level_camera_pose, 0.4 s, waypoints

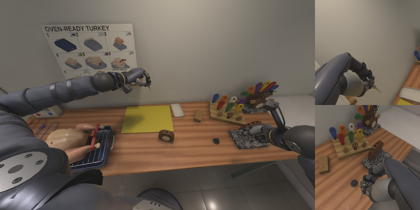R 377 422 236, -34 88 32, 87 17 45, 0, tips 15 43 123, 24 52 125, 7 52 125, -10 43 56, -22 42 51. L -52 316 463, 45 81 37, -47 57 -68, 0, tips 14 -43 124, 23 -52 125, 6 -52 125, -10 -43 56, -22 -42 50. Base. Camera 1533, 0 72 70, 100 0 0
R594605309466588532587517545000t500500500i500500500m500500500r500500500l500500500 L487579366545581537453557432000t500500500i500500500m500500500r500500500l500500500 B500500500

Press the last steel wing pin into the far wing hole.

R594605309466588532587517546000t501514494i498494497m499492496r500499501l501500500 L487579366545581537453557432001t502486494i498506497m500508496l501500500 B503500589
